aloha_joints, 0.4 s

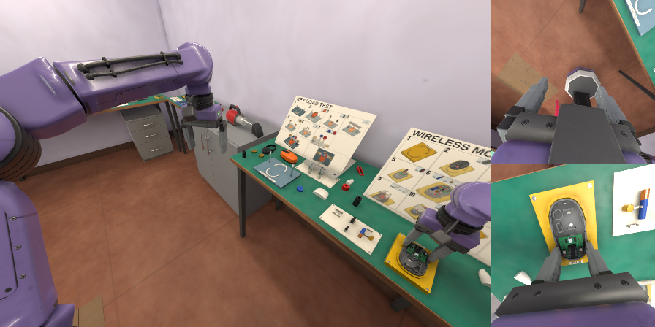R joints 131 74 50 100 -46 -106 93, 480 -423 855, 0 1 -100, 61 79 1, 47. L joints 152 24 36 75 3 -114 62, 529 229 1083, 0 0 -100, 0 -100 0, 94. Torso joints 606. Base. Camera 135 19 1337, 78 18 -59, 22 -97 0
[2.655, 0.425, 0.628, 1.307, 0.046, -1.985, 1.076, 1.00, 2.282, 1.299, 0.869, 1.739, -0.801, -1.856, 1.622, 0.50, 0.606, 0.000, 0.000, 0.000]

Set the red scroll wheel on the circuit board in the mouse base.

[2.655, 0.426, 0.628, 1.308, 0.046, -1.985, 1.076, 1.00, 2.317, 1.291, 0.872, 1.733, -0.759, -1.905, 1.646, 0.58, 0.606, 0.000, 0.000, 0.000]
